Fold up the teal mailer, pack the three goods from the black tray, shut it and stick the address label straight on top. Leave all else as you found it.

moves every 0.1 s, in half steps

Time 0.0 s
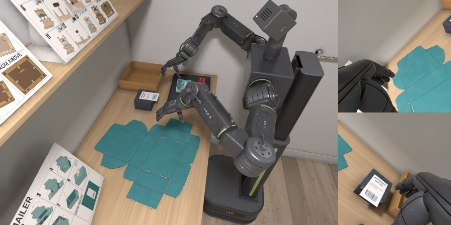C543 R507678517500600500403500526081t513490603i518589604m503590605r489590602l476588586e573615572 L507666417500600500597500474080t513510603i518411604m503410605r489410602l476412586e569635347

R502498502 L502498502
B499503499
B497510498
B494520495
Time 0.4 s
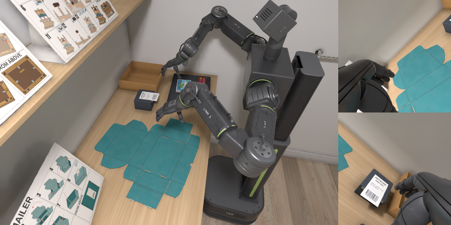C543 R508679516500600500403500526081t513490603i518589604m503590605r489590602l476588586e574615570 L507665415500600499596500473080t513510603i518411604m503410605r489410602l476412586e569635345

R504498492 L504500492 B490531493
B487540491
B485547490
B484552488
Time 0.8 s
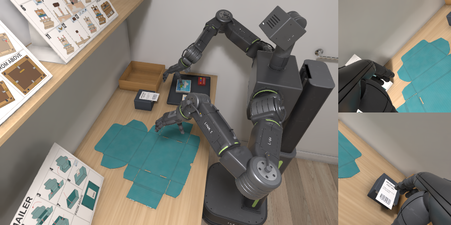C543 R510678499500600500404500529081t513490603i518589604m503590605r489590602l476588586e577615554 L507665398500600500596500471080t513510603i518411604m503410605r489410602l476412586e567636329

B483557487
R500500502 B482560486
B481560486
B481559487
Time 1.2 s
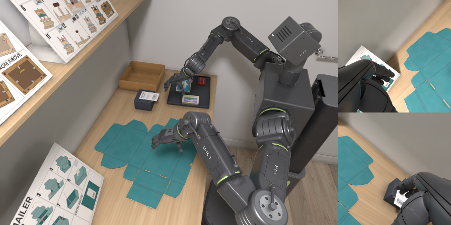C543 R512678477500600500406500533081t513490603i518589604m503590605r489590602l476588586e582615529 L505666376500600500594500467080t513510603i518411604m503410605r489410602l476412586e562635305

B483556488
B484551488
B486544490
B489536492
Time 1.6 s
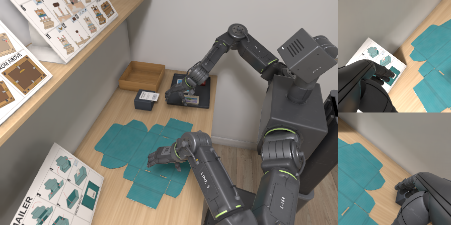C543 R514678458500600500407500536081t513490603i518589604m503590605r489590602l476588586e585615507 L502666358500600500593500464080t513510603i518411604m503410605r489410602l476412586e557635284

B492528494
B494518496
B497508498
hold
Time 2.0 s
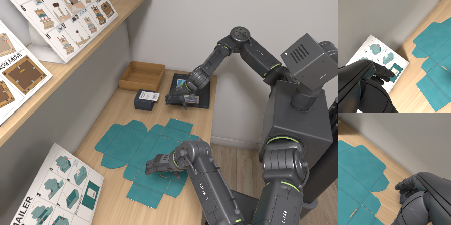C543 R514678452500600500407500537081t513490603i518589604m503590605r489590602l476588586e586615499 L502666352500600500593500463080t513510603i518411604m503410605r489410602l476412586e555635276

hold
hold
hold
hold
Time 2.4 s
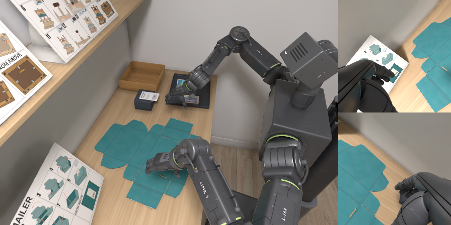C543 R514678453500600500407500537081t513490603i518589604m503590605r489590602l476588586e586615499 L502666353500600500593500463080t513510603i518411604m503410605r489410602l476412586e555635276

hold
hold
hold
R502498502 L502500502
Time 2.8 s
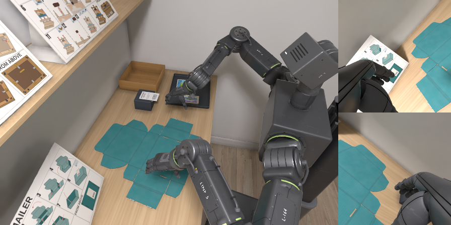C543 R514678453500600500407500537081t513490603i518589604m503590605r489590602l476588586e586615499 L502665353500600500593500463080t513510603i518411604m503410605r489410602l476412586e555635276

Re502506500 L502508500e498508500
Re504510500 L504518500e498518500
Re506516500 L504526500e498528500
Re506518498 L504528502e498530500
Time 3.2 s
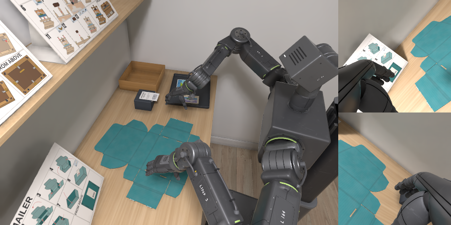C543 R514678453500600500407500537081t513490603i518589604m503590605r489590602l476588586e586616499 L502669353500600500593500463080t513510603i518411604m503410605r489410602l476412586e555638276

L502524502e498524502
L502514502
hold
hold
hold
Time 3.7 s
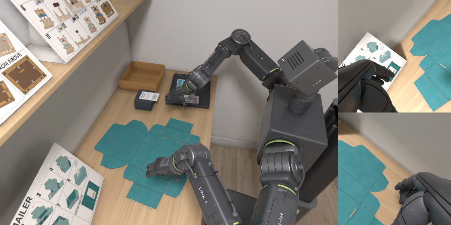C543 R514678453500600500407500537081t513490603i518589604m503590605r489590602l476588586e587618499 L502672353500600500593500463080t513510603i518411604m503410605r489410602l476412586e555641276

E493499
E473496
E448492
E432489
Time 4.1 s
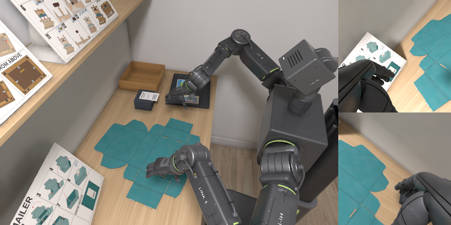C543 R514678453500600500407500537081t513490603i518589604m503590605r489590602l476588586e587618499 L502672353500600500593500463080t513510603i518411604m503410605r489410602l476412586e555641276

R504500501 E439490
E461494
hold
hold
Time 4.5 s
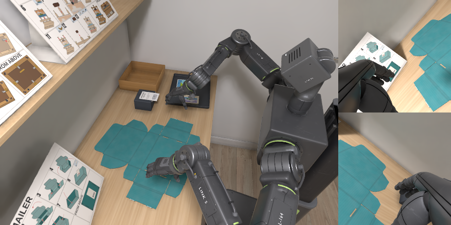C543 R514678453500600500407500537081t513490603i518589604m503590605r489590602l476588586e587618499 L502672353500600500593500463080t513510603i518411604m503410605r489410602l476412586e555641276

hold
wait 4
Ri499500500m500489500r500496501
Ri497500500m500467492r500476499l501487505
Ri496500500m501452473r501449481l504461502
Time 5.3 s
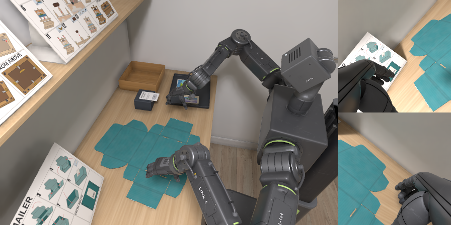C543 R514678453500600500407500537077t513490603i516589604m503568602r489576603l477581589e587618499 L502672353500600500593500463080t513510603i518411604m503410605r489410602l476412586e555641276

Ri496500500m502459461r502449459l506446482
Rm502479465r503469456l505459462
Rm501494481l503482463
Rm500499493r500500489
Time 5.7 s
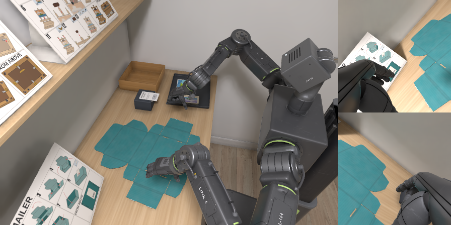C543 R514678453500600500407500537060t513490603i513588604m505537564r492534558l482532554e587618499 L502672353500600500593500463080t513510603i518411604m503410605r489410602l476412586e555641276

Rr500501497l501500495
Rr500500498l500500498
R499500498499496498500
R496502495500490496500l500500499e494514502
R491504493501480491500l500500499e488528502
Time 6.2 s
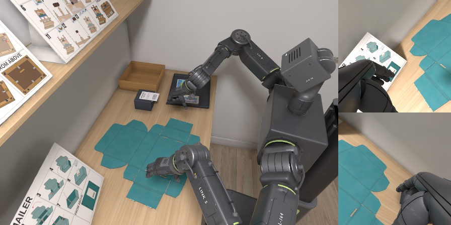C543 R514678452501600500406501535060t513489603i513588604m505537563r492534555l482533551e587619499 L502672353500600500593500463080t513510603i518411604m503410605r489410602l476412586e555641276

R486506491499468487500e485542506
R479508489499458486500e481554505
R473512491496450484500e481564507
R471514496494442485500e485578510
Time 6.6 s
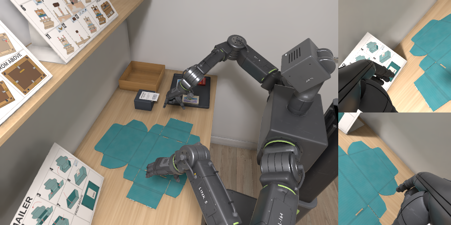C543 R510680450510599501401510513060t513489603i513588604m505537563r492534555l482532550e584627500 L502672353500600500593500463080t513510603i518411604m503410605r489410602l476412586e555641276

R467518504489436489500e487588510
R465522516488430496500e490594508
R464528529486430501500e497598508
R465534542482430509500e501604504
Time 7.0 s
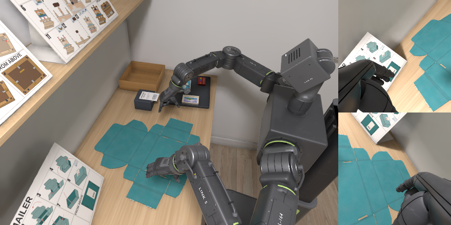C543 R504683452515599500405514474060t513489603i513588604m505537563r492534555l482532550e582642501 L502672353500600500593500463080t513510603i518411604m503410605r489410602l476412586e555642276

R467542554481436516500e507604502
R473550564482442524500e516598502
R478558571483450528500e522590500
R485560572486458531500e521580498
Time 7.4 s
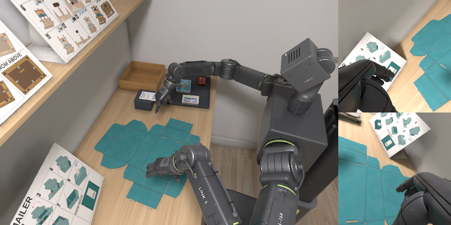C543 R498691462505600492420500441060t513489603i513588604m505537563r492534555l482532550e584659501 L502672353500600500593500463080t513510603i518411604m503410605r489410602l476412586e555641276

R491560570488468530500e523570498
R495554564492476529500e522560496
R500546554494482524500e517548495
R503536540497488519500
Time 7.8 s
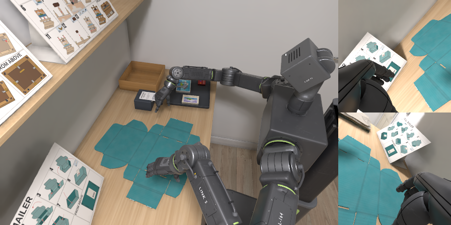C543 R496701473491599486432483429060t513489603i513588604m505537563r492534555l482532550e588669501 L502672353500600500593500463080t513510603i518411604m503410605r489410602l476412586e555641276

R503522525498494511500
R502510512
hold
hold
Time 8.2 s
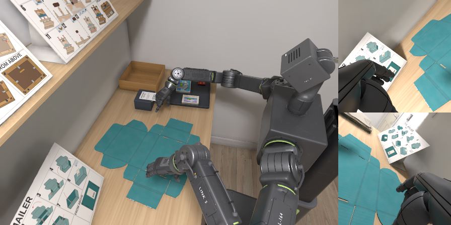C543 R496704476486598484435479427060t513489603i513588604m505537563r492534555l482532550e589672501 L502672353500600500593500463080t513510603i518411604m503410605r489410602l476412586e555642276

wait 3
R504498500
R506498500
hold
hold
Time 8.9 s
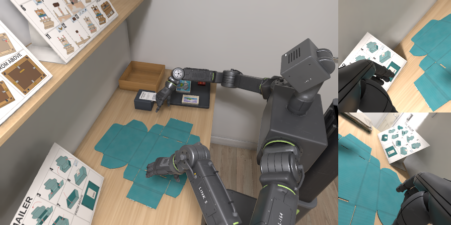C543 R496704476486598485435479427060t513489603i513588604m505537563r492534555l482532550e590672501 L502672353500600500593500463080t513510603i518411604m503410605r489410602l476412586e555642276

R502498499
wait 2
L502498499
L497498497498502501500
L487494494494506500500
L471492492487514499500
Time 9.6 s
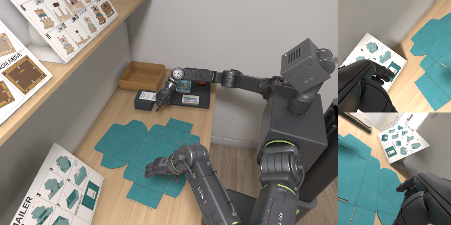C543 R496704476486598485435479427060t513489603i513588604m505537563r492534555l482532550e589672501 L500671352500600498592499461080t513510603i518411604m503410605r489410602l476412586e555641276

L455488490480522497500e469468521
L440484494473532498500e455464533
L426484503473542496500e443466541
L417484519474552495500e432474552
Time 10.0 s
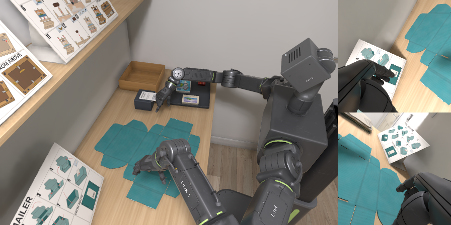C543 R496704476486598485435479427060t513489603i513588604m505537563r492534555l482532550e589672501 L489669351501598483582490444080t513510603i518411604m503410605r489410602l476412586e548635281

L412490539479562495500e422486565
L410502556487570494500e414508577
L413518575497576493500e414528583
L419538585510576492500e416552588
